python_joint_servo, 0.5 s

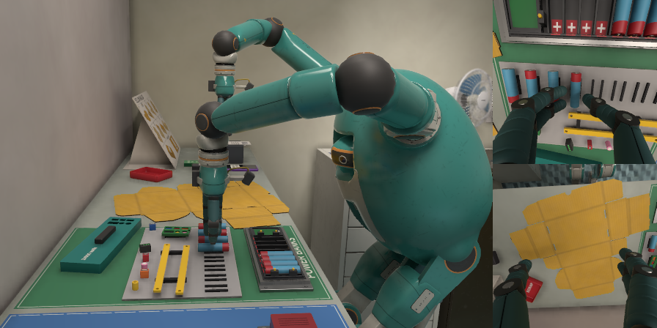R joints 154 64 -113 106 -55 77 151, 465 -130 211, 0 0 -100, 0 100 0, 126, tips 0 -75 146, 12 74 147, -12 74 147. L joints 116 82 -97 104 -77 71 133, 508 286 48, 0 -6 -100, 1 100 -6, 23, tips 0 20 146, 12 -20 147, -12 -20 147. Torso joints 391. Base. Camera 538 1155 386, -11 -97 -22, -99 10 3
right.servo_j([2.689, 1.110, -1.965, 1.848, -0.965, 1.336, 2.629])
right.gripper.move(0.126)
right.move_thumb(0.000, -0.075, 0.146)
right.move_index(0.012, 0.074, 0.147)
right.move_middle(-0.012, 0.074, 0.147)
left.servo_j([2.020, 1.424, -1.688, 1.812, -1.346, 1.241, 2.328])
left.gripper.move(0.023)
left.move_thumb(0.000, 0.020, 0.146)
left.move_index(0.012, -0.020, 0.147)
left.move_middle(-0.012, -0.020, 0.147)
torso.move(0.391)
base.move(0.000, 0.000, 0.000)

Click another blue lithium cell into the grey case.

left.servo_j([1.975, 1.409, -1.699, 1.817, -1.381, 1.191, 2.341])
